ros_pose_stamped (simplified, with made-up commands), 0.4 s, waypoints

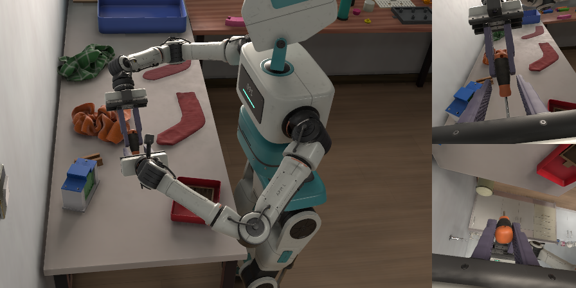R 501 -38 275, 0 85 -53, -100 0 0, 31. L 501 -2 267, 0 -90 -43, -100 0 1, 52. Base. Camera 732 1296 1403, -27 -72 -64, -95 30 7
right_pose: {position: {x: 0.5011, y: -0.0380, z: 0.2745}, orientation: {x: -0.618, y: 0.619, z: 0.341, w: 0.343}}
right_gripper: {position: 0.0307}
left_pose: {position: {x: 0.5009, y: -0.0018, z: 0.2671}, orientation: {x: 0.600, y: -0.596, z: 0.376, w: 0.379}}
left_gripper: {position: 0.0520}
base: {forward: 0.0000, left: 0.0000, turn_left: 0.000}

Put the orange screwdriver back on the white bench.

right_pose: {position: {x: 0.5010, y: -0.0379, z: 0.2750}, orientation: {x: -0.617, y: 0.620, z: 0.343, w: 0.343}}
right_gripper: {position: 0.0207}
left_pose: {position: {x: 0.5007, y: -0.0050, z: 0.2660}, orientation: {x: 0.600, y: -0.596, z: 0.376, w: 0.379}}
left_gripper: {position: 0.0120}
base: {forward: 0.0001, left: 0.0000, turn_left: 0.000}
